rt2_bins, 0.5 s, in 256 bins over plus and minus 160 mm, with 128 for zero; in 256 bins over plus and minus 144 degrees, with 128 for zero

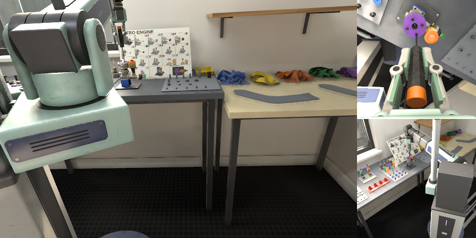R 291 511 1080, 0 0 -100, 100 9 0, 17. Base. Camera 68 -543 1161, 39 81 -44, 89 -45 -5

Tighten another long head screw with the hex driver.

0 128 128 132 128 128 164 255 128 128 128
